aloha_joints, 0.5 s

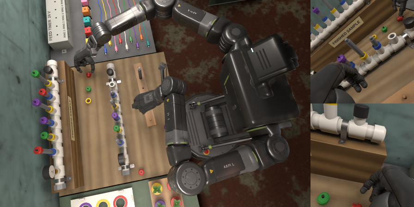R joints 98 48 -91 67 89 -42 39, 712 -299 55, 10 42 -90, 98 -20 2, 25, tips 15 19 124, 15 75 125, 6 44 74, -10 40 66, -22 39 59. L joints 112 10 -92 109 65 -93 100, 456 -60 112, 1 0 -100, -100 0 -1, 40, tips 15 -19 124, 24 -74 125, 6 -75 126, -10 -40 66, -21 -39 59. Torso joints 180. Base. Camera 464 193 991, -6 -27 -96, -98 19 0
[1.962, 0.167, -1.601, 1.908, 1.138, -1.617, 1.741, 0.42, 0.015, -0.019, 0.124, 0.024, -0.074, 0.125, 0.006, -0.075, 0.126, -0.010, -0.040, 0.066, -0.021, -0.039, 0.059, 1.702, 0.830, -1.594, 1.162, 1.545, -0.733, 0.685, 0.26, 0.015, 0.019, 0.124, 0.015, 0.075, 0.125, 0.006, 0.044, 0.074, -0.010, 0.040, 0.066, -0.022, 0.039, 0.059, 0.180, 0.000, 0.000, 0.000]

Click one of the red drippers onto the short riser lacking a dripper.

[1.962, 0.169, -1.601, 1.909, 1.138, -1.617, 1.741, 0.42, 0.015, -0.019, 0.125, 0.024, -0.075, 0.125, 0.006, -0.075, 0.126, -0.010, -0.040, 0.067, -0.021, -0.039, 0.059, 1.490, 0.862, -1.356, 1.031, 2.040, -0.654, 0.302, 0.26, 0.015, 0.019, 0.124, 0.015, 0.074, 0.125, 0.006, 0.044, 0.074, -0.010, 0.040, 0.066, -0.021, 0.039, 0.059, 0.180, 0.000, 0.000, 0.000]
